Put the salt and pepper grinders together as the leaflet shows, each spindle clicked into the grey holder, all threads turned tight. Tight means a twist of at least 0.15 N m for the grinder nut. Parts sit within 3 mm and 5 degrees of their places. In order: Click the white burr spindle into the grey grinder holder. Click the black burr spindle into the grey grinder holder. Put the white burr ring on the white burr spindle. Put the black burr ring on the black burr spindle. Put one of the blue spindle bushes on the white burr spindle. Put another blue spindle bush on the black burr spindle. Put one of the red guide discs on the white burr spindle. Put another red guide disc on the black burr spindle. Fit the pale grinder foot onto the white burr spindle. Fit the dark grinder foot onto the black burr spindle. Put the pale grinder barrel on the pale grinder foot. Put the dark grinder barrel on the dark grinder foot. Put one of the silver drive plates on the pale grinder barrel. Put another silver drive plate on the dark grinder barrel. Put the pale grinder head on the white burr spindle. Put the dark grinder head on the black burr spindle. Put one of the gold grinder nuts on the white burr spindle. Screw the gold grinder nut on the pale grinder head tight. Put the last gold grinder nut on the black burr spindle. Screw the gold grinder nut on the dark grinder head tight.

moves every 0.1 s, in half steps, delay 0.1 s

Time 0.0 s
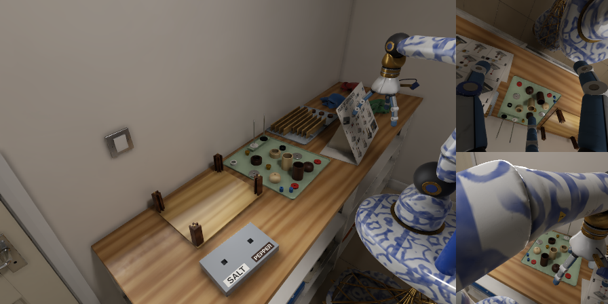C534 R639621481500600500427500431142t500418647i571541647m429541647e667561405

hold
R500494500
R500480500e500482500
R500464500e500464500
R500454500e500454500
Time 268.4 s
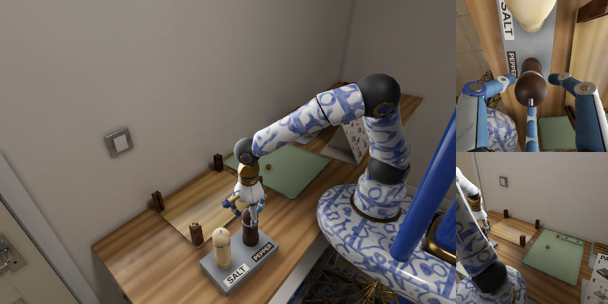C534 R510663397501600500481501598064t500460646i534520647m465519647e580562389

R501464502t500502500i497499500m503499500
R503432508500498500500t500508500i492496500m508496500
R509424536500494500500t500511500i489494500m511494500
R517442567500492500500t500511500
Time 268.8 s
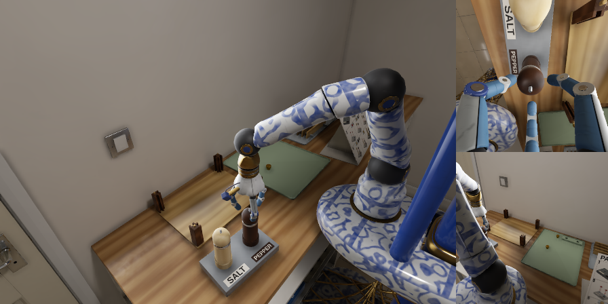C534 R511652400500600500479500598051t500467646i528517647m471517647e585559393

R522472591500490500500t500509498i488493496m512493496
R528498601499488498500t500500501i499499500m501499500
R529512606500486497500t500503499i495497498m505497498
R527518607502486499500t500515494i482490491m518490491e495498526
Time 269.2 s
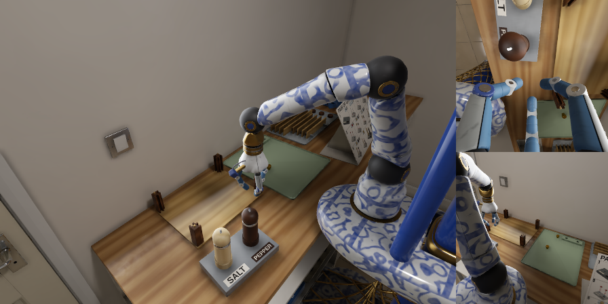C534 R515650417501600499472501596035t500473646i521512645m479512645e587556400

R529522606503486500500t500501500i502501501m499501501e489500523
R528526604500486500500t500504499i495497498m505497498e483504525
R528532604500486500500t500491504i512506505m489507505
R526538603500486500500t500495502i507504503m493504503
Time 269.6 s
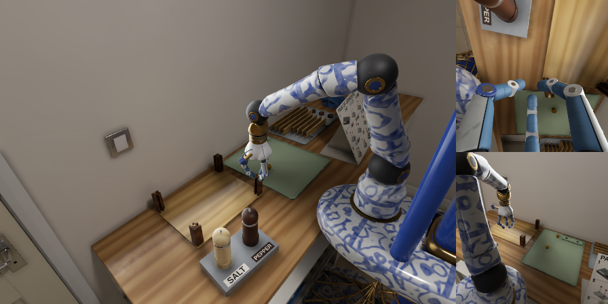C534 R522656442500600499461501592023t500478645i516509644m484509643e584557407

R528542599503486500500
R526546595503486500500
R525550594502486499500
R525552594500486500500
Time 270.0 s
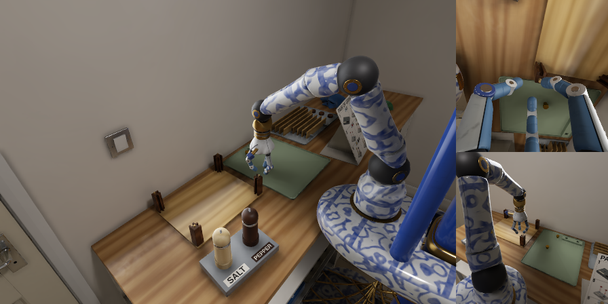C534 R527665462501600499452501588037t500474646i522513647m478513646e576560415

R525554594501486502500
R526554593501486502500
R525554594501486502500e461538559
R525554594500486500500
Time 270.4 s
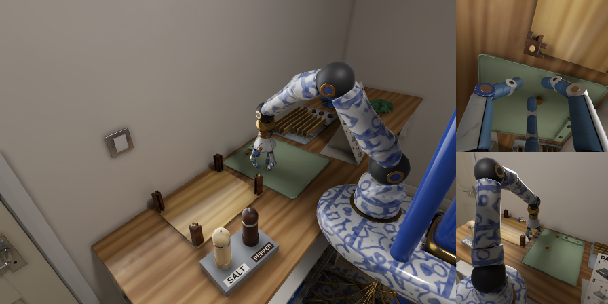C534 R531675479500600499444501583037t500473646i523513647m478513646e570565424

R525552594500486500500
R526548593501488502500
R522540581501490502500
R518528561503492500500
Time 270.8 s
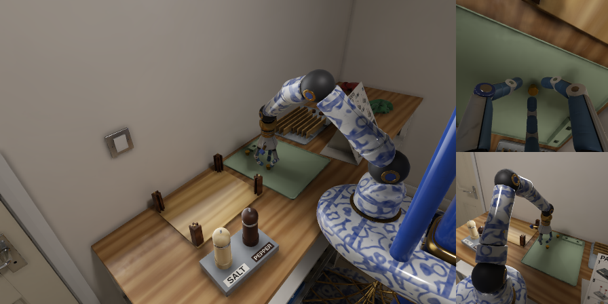C534 R537687500500600499436501577037t500473646i523513647m478513646e564576442

R509516533503494500500
hold
R500500500
hold
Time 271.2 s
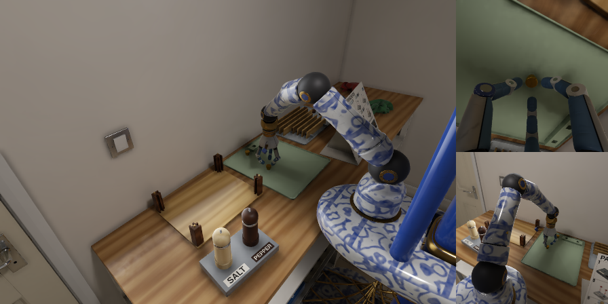C534 R538689505500600500434500575037t500473646i523513647m478513646e563578446

hold
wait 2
R502518503
R505536504
R504542502
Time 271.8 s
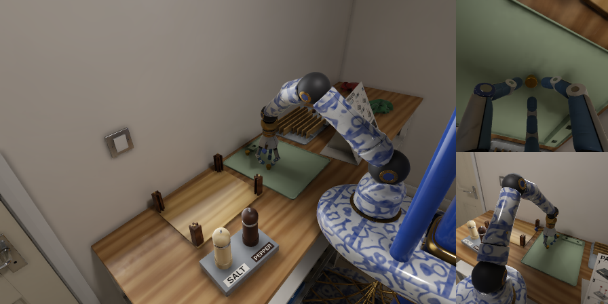C534 R538690505500600500434500575037t500473646i523513647m478513646e563579446

R500532500
R500518500
hold
hold
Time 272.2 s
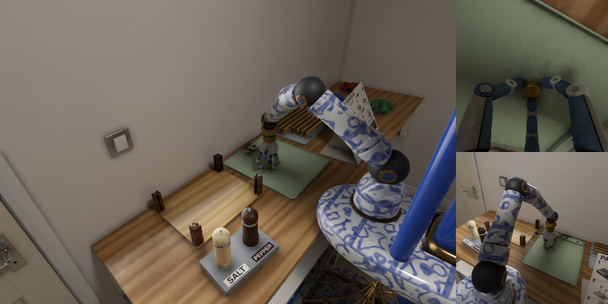C534 R538697505500600500434500575037t500473646i523513647m478513646e561582449

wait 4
R500498500t500505500i496497500m504498500
Rt500510500
R500498500t500505500i496497500m504498500
Rt500505500i495497500m504497500
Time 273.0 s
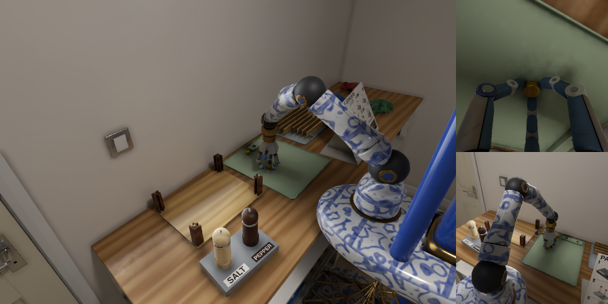C534 R538697505500600500434500575028t500479647i520511647m480512647e561582448

Rt500499500i495498500m504497500
Rt500501500i499500500m501499500
Rt500505498i494497497m505497497
Rt500509496i489494494m510495494
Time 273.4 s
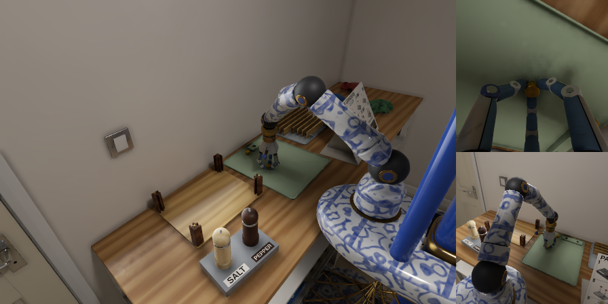C534 R538697505500600500434500575024t500480647i517510647m482509647e561582448

Rt500511495i486492492m513493493
hold
Rt500509496
Ri488493494
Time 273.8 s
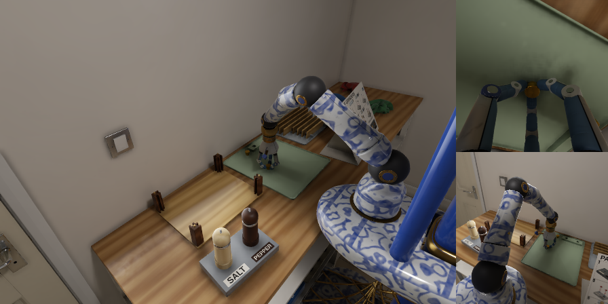C534 R538697505500600500434500575021t500482646i516509646m484509645e561582448

hold
R499494498m512494494
R496474491500496500500
R491452477500490500500
R481438452500480500500
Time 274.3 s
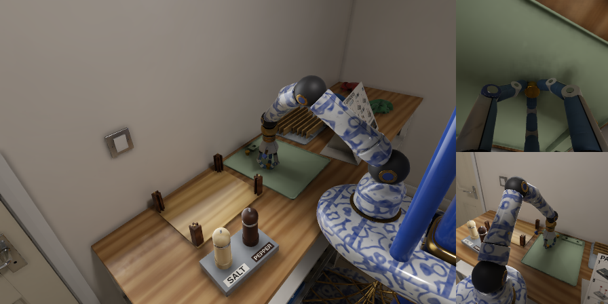C534 R538693504500600500433500574021t500482646i516509646m484509645e563579446

R472436429500470500500t500510496i487493493m513494494
R465436416500466500500t500512495i485492492m515493493
R466436413500466500500t500513494i483491491m516492492e525456437
R466436413499464498500i483490490m517491491
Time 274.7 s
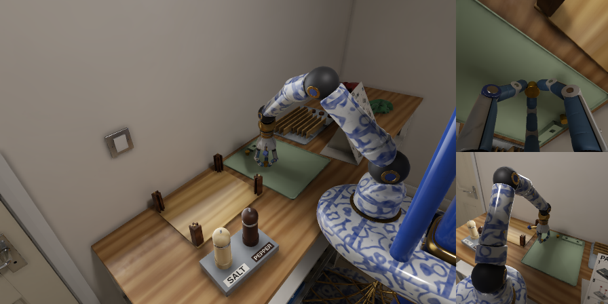C534 R533682491500600501421499561020t500483646i516509646m484509646e567571437

R466438413497464500500
R464440415497464500500
R463442413500464500500
R462446409500464500500
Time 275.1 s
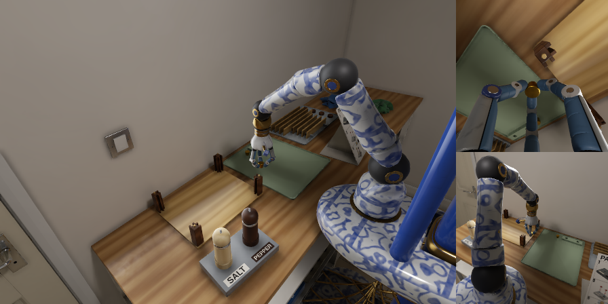C534 R526669473499600500408499538020t500483646i516509646m484509646e574563425

R464450407500466500500
R462454406499466498500
R461456404497464500500
R460460405498464501500
